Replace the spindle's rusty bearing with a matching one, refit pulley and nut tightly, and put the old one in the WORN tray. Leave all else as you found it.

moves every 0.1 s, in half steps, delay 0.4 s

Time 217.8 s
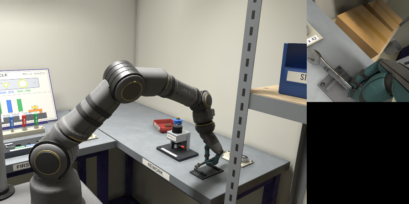C514 R553605473485593535562536430000t513532604i521543605m505543605e484530424

R500510500t501509497i498496498m500496498
Rt500499500i501500500m500501500
R500502500t500499500i503501500
Rt500499500i501501500m500502500
Rt500498500i500502500m500503500
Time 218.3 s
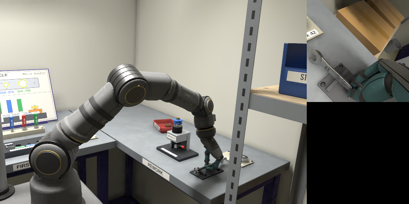C514 R553610473483593534560537429000t513532604i518544605m505543605e486532425

Rt500495500i501508500m500506500
Ri500508500
Rt500498500i500506499m500504500
Rt500501500i499501499
Rt500499500i500502500m500504500
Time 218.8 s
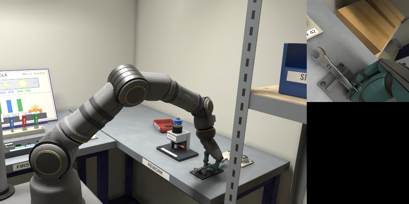C514 R553610473483593534560537429005t512529605i520546606m505546605e486533425

Rt500494500i500506500m500508500
R500498500
R500496500
hold
R502496499
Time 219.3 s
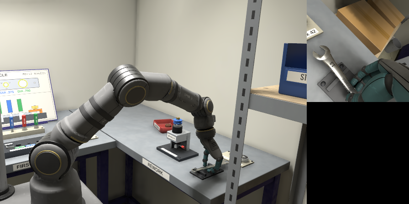C514 R553610473483593534560537429015t512526605i520554605m505553605e486533425

R502494499
R502488499
R503476497
R504454495
R504440493
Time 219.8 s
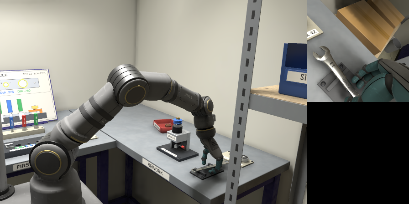C514 R553610473483593534560537429026t512520604i520559605m505559605e486533425

R504448495
hold
hold
hold
hold
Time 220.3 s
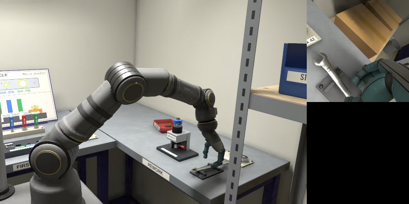C514 R554602472483593534560537429026t512520604i520559605m505559605e485531425

R485464494504500487500t500497500i500503500m500503500
R469428486510502474500t500491500i500508500m500508500
R454398480513502464500t500486500i500513500m500513500
R449394476515502463500t500483500i500516500m500516500
R449396476513502462500t500482500i500518500m500518500
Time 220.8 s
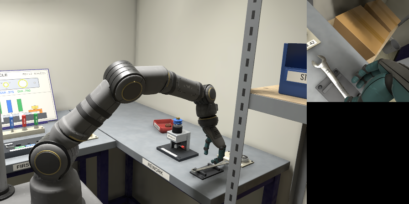C514 R554599472483593534560537429026t512520604i520559605m505559605e484530425

R452402478513502464500t501482498i500517499m500518500
R467430484510502474500
hold
Rt500497500i499502500
hold
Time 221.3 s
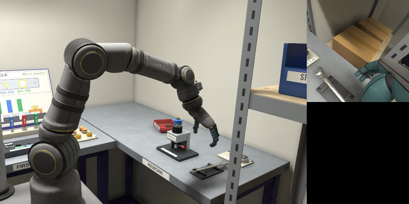C514 R545579468507590543568527432069t512499605i521581605m505580605e461516422

hold
hold
hold
hold
hold
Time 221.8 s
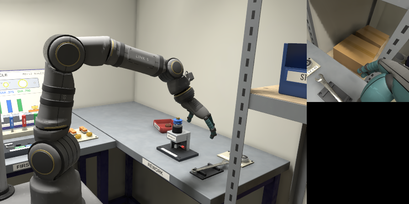C514 R542572466515587546569524432081t513489603i520589604m505589605e447514424

hold
hold
hold
hold
hold
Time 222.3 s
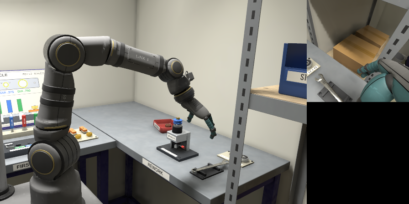C514 R542572466515587546569524432081t513489603i520589604m505589605e447514424

hold
hold
hold
hold
hold
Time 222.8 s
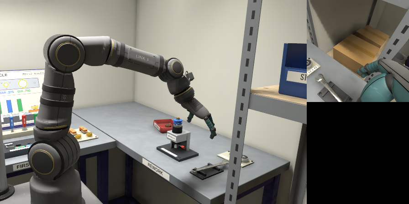C514 R542572466515587546569524432081t513489603i520589604m505589605e447514424

done
